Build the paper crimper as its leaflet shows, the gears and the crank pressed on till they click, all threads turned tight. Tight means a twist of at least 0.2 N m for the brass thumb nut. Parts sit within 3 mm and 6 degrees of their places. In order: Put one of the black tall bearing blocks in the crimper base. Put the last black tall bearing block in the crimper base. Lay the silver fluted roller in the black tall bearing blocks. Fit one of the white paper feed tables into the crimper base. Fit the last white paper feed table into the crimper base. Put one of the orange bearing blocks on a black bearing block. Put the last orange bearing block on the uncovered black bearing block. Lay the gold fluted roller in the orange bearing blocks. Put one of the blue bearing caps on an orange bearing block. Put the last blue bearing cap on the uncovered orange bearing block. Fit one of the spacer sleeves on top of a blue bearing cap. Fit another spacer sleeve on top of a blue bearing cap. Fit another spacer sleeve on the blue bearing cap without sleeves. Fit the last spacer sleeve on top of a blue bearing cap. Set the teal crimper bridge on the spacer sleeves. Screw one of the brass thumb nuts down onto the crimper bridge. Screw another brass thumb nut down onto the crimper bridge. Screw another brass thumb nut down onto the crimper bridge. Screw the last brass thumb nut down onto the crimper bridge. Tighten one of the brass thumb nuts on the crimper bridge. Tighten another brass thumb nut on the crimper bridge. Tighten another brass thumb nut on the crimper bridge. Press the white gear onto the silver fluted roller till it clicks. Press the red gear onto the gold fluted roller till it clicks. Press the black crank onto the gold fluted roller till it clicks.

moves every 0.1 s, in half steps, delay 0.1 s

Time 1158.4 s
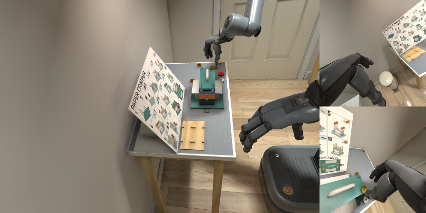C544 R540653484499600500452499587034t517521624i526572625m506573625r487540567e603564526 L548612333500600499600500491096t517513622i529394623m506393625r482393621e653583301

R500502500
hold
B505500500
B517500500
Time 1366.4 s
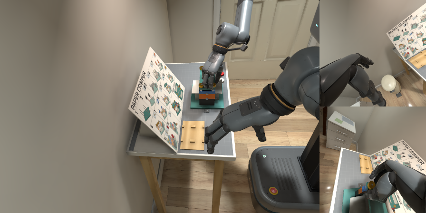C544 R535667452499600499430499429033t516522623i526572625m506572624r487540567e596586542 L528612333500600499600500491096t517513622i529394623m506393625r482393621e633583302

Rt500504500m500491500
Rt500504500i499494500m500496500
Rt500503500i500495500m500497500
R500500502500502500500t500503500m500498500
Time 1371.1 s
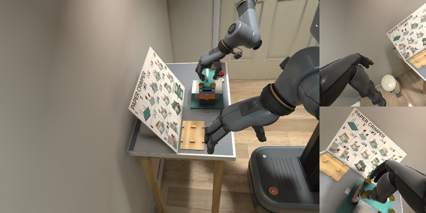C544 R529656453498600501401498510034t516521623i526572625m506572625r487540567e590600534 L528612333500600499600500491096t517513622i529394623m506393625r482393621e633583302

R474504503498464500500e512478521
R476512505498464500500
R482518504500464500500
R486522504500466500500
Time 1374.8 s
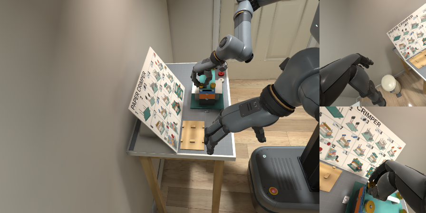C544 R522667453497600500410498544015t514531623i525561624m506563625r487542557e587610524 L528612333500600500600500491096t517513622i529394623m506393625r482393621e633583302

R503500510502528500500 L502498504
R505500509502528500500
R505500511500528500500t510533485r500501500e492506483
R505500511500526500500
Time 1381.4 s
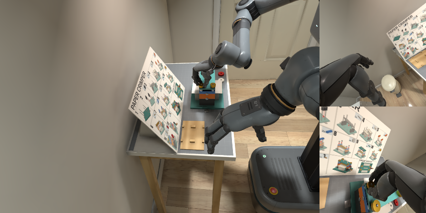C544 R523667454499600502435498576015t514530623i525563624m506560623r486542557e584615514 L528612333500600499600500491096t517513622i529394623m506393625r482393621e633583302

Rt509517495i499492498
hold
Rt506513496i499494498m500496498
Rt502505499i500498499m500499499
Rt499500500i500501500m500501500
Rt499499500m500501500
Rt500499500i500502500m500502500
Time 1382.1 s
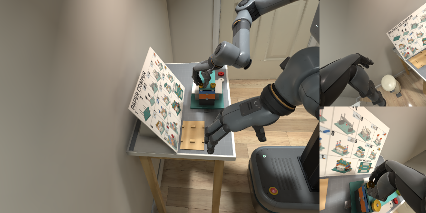C544 R523667454499600501436498577019t514528623i525564624m506562624r486543556e583616513 L528612333500600499600500491096t517513622i529394623m506393625r482393621e633583302

Rt501498500i500503500m500502500
Rt501494500i501506500m500507500r500499501
Rt502493500m500507500r500498505
Rt502496500r500497506
Rm500503501r500498507
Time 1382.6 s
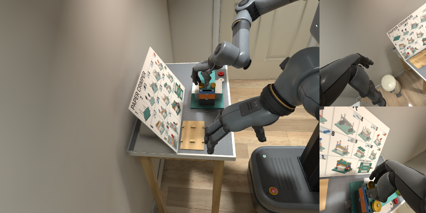C544 R522667454499600501436498577031t515522623i526570624m506569624r487542559e583616513 L528612333500600499600500491096t517513622i529394623m506393625r482393621e633583302

R500496500r500499505
R498474500500496500500r500500504e495484507
R494448501500490500500e491470513
R484422504500472500500e493456529
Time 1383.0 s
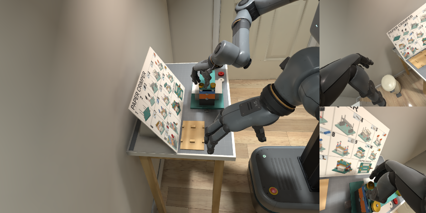C544 R522664454499600501436498576033t516521623i526571624m506571625r487540565e583614514 L528612333500600499600500491096t517513622i529394623m506393625r482393621e633583302

R477404509500452500500e499444546
R472396517500444500500e506436558
R471398529500442500500
R475404545500440500500
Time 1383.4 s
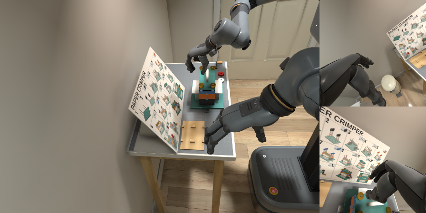C544 R517645456498600501416498554033t516521623i526571624m506571625r487540566e583603522 L528612333500600499600500491096t517513622i529394623m506393625r482393621e633583302

R479418561500442500500
R490450576500446500500
R503486584500448500500
R519528582500446500500e591476572
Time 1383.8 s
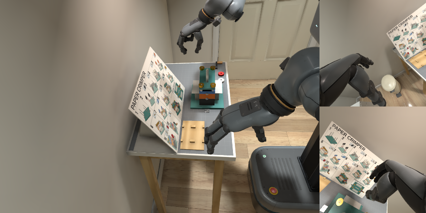C544 R513629468498600500401498514033t516522623i526571624m506571625r487540566e592593538 L528612333500600500600500491096t517513622i529394623m506393625r482393621e633583302

R530562573500444500500
R536586554500442500500
R538596536500440500500
R541600522500442500500
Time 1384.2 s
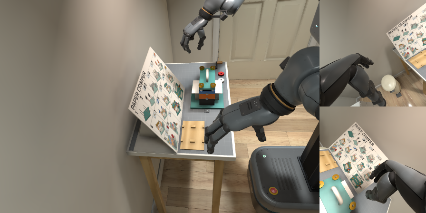C544 R520642484498600500406498467033t516522623i526571624m506571625r487540566e614589552 L528612334500600499600500491096t517513622i529394623m506393625r482393621e633583302

R539596510500446500500
R528576503500458500500
R518556500500474500500
R508542499500488498500
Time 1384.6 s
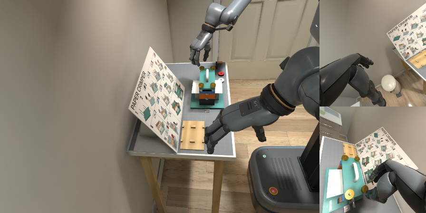C544 R527661487498600499423498436033t516522623i526571624m506571625r487540566e617592553 L528612333500600499600500491096t517513622i529394623m506393625r482393621e633583302

R504532498
R500518500
hold
hold
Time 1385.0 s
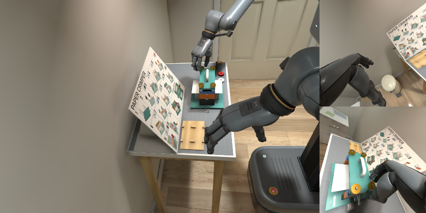C544 R528666486499600499425499434033t516522623i526571624m506571625r487540566e616594553 L528612333500600499600500491096t517513622i529394623m506393625r482393621e633583302

hold
Rt501504501i500497501m500495500
hold
Rt500505500i500496500m500495500
Rt500506500i499494500m500495500
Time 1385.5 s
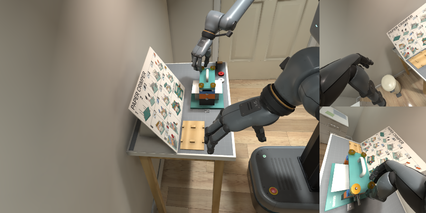C544 R528666486499600499425499434027t517525624i525569625m506567625r487540566e616594553 L528612333500600499600500491096t517513622i529394623m506393625r482393621e633583302

Ri499494500m500495500
Rt500504500i500495500m500495500
R500500500500510502500t500499500i499494500m500500499
R500500500500520502500t500502499i500498499m500498499
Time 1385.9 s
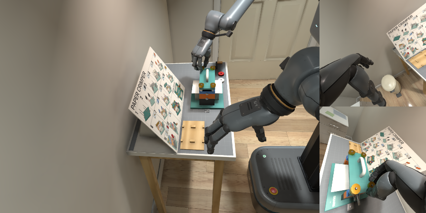C544 R528666486499600499424499435019t517528624i525563625m506564625r487540566e616594553 L528612333500600499600500491096t517513622i529394623m506393625r482393621e633583302

R500500500500524500500t501516496i499493498m500492497r500500499
R498502502500526500500t503530489i499487495m500486494r500500497
R498500502500526500500m500486494
R498500502500526500500t505530488i499487495m500486494r500500497
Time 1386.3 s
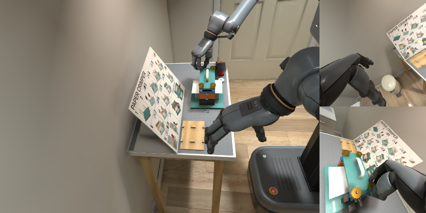C544 R528667486498600499414498450015t515530623i525561625m506563624r487540565e618597553 L528612333500600499600500491096t517513622i529394623m506393625r482393621e633583302

R496500504500526500500t506532487i499485494m500484493r500500497
R496500504500526500500t507536484i499483493m500482492
R496500504500526500500t508537483i499483493m500481491r500500497
R497500506500526502500r500500497
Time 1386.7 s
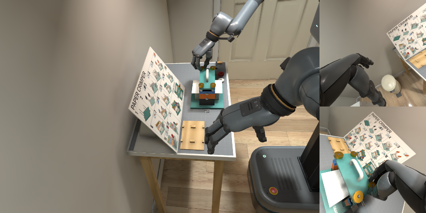C544 R528667486499600499406498467015t513530623i525560624m506563625r487540561e619601552 L528612333500600499600500491096t517513622i529394623m506393625r482393621e633583302

R497500506500526502500t510537483e500512496
R497500508502526500500r500501498
R497500508502526500500
R497500508500528500500
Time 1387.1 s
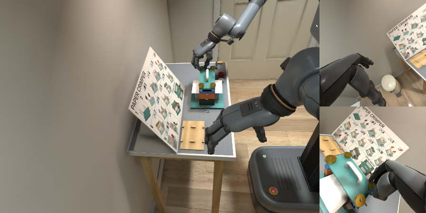C544 R528667486498600500401498484014t513530623i525560624m506563625r487541558e619604551 L528612333500600500600500491096t517513622i529394623m506393625r482393621e633583302

R499500510500528500500t511537483r500501499 L498498504
R499500510502528500500
R499500510502528500500
R499500510502528500500
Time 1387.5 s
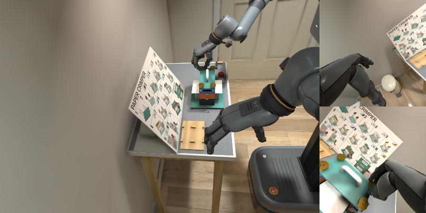C544 R528667486498600500400498504015t514530623i525560624m506563625r487542557e619609549 L528612333500600500600500491096t517513622i529394623m506393625r482393621e633583302

R499500512502528500500
R500500514502528498500
R502500514500528498500
R502500514502526500500
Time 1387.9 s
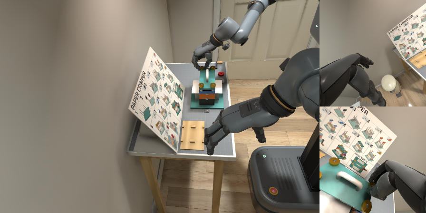C544 R527667486498600500402498522013t517531623i525559624m506564625r487542557e616613547 L528612333500600500600500491096t517513622i529394623m506393625r482393621e633583302

R504500514502518500500m500479490r500501499 L503498506
hold
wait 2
Rt504519493i499492497m500488495
Rt500499500i500499500m500499500
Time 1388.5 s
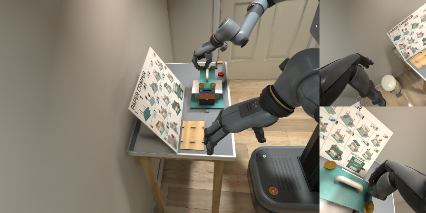C544 R527667485498600500405498531014t516531623i525559624m506564625r486543556e615615545 L528612333500600500600500491096t517513622i529394623m506393625r482393621e633583302

Ri500501500m500501500
Rt500499500i500501500m500501500
R503502512t500499500i500501500m500502500 L504498502
Rt500499500i500500499m500503500 L502498502
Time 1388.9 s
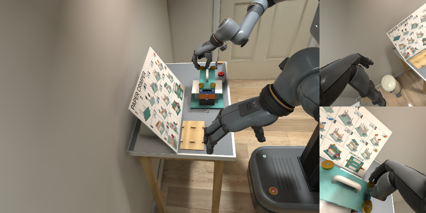C544 R528666487498600500405498532021t517528624i525564625m506566625r486543556e616615545 L528612334500600499600500491096t517513622i529394623m506393625r482393621e633583302

Rt500493499i501506499m500508499r500498504
R500500500t500492499i501508499m500505499r500497506 L500498500
Rt500494500i501509500r500498507 L502500498
Rt500499500i500504500r500499506
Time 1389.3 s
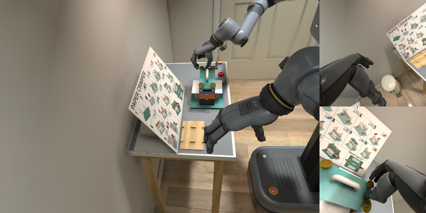C544 R528666487498600501405498532034t516521623i526571624m506572625r487540562e616615545 L528612334500600499600500491096t517513622i529394623m506393625r482393621e633583302

Rt500501501r500500505
Ri500499500
hold
L500498502
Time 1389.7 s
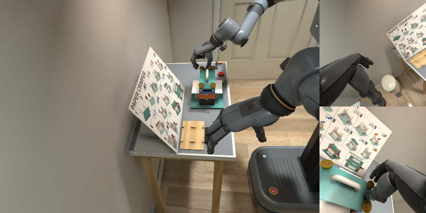C544 R528666487498600501405498532034t516521624i526572624m506572625r487540566e615615545 L528612333500600499600500491096t517513622i529394623m506393625r482393621e633583302

R502500502
R502500500500478500500i500499500
R500498496500442500500e519454528
R499496494500416500500 L500500502
R502498498500406500500
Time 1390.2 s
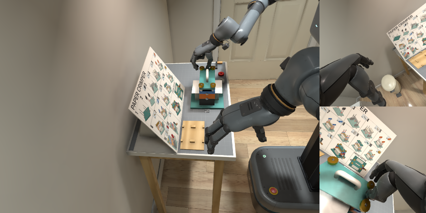C544 R528667487498600501401498513033t516522624i526572624m506572625r487540567e617611548 L528612333500600499600500491096t517513622i529394623m506393625r482393621e633583302

R502502502500408500500
R500500502498416500500
R500500500498428500500e476436505
R498500500498458500500
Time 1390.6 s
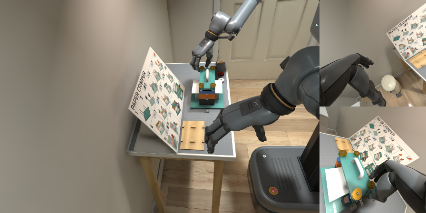C544 R528667486499600500414499449033t516522624i526571624m506572625r487540567e618597553 L528612334500600499600500491096t517513622i529394623m506393625r482393621e633583302

hold
hold
R502498500500500500500
Rt500505500i500498501m500497500
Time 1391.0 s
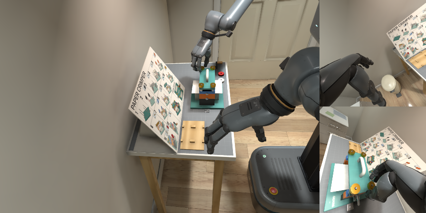C544 R528666486499600499425498434033t516522624i526571624m506572625r487540567e616592553 L528612333500600499600500491096t517513622i529394623m506393625r482393621e633583302

R500500500t500506500i499492501m500495500
Rt500506500i500496500m500495500
R502500502t500505500i499493500m500495500
Rt500504500m500495500
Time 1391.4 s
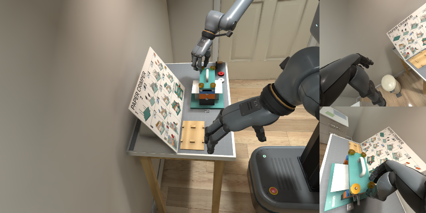C544 R528666486499600499425498434023t517527624i525566625m506567625r487540567e616592553 L528612333500600499600500491096t517513622i529394623m506393625r482393621e633583302

Rt501506498i500495499m500498499
R500500500500502500500t502518494i499490497m500493497r500500497
R500502500500514500500t503524491i499487495m500490495
R500500500500526500500t502522492r500500497
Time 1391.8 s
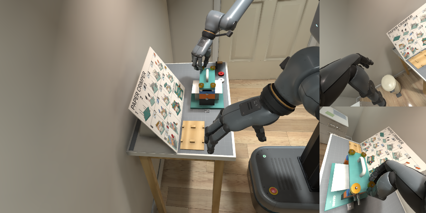C544 R528667487499600499424498435016t517530623i525563625m506564624r487540565e617593553 L528612333500600499600500491096t517513622i529394623m506393625r482393621e633583302

R498498500500532500500t503524491i499486495m500489496r500500497
R498498500500532500500t504525490m500489495r500500497
R498498500500532502500t505524491i499488496
R496498502500532502500t506522492i499489496m500490496r500500497
